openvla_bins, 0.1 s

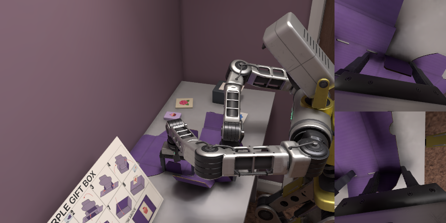R 220 240 1282, 1 82 57, 93 21 -31, 59. L 45 232 1362, 7 83 56, -97 -8 24, 109. Base. Camera 960, -7 -83 -55

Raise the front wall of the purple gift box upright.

132 129 127 125 125 133 131 128 128 128 128 128 128 255 128 128 128
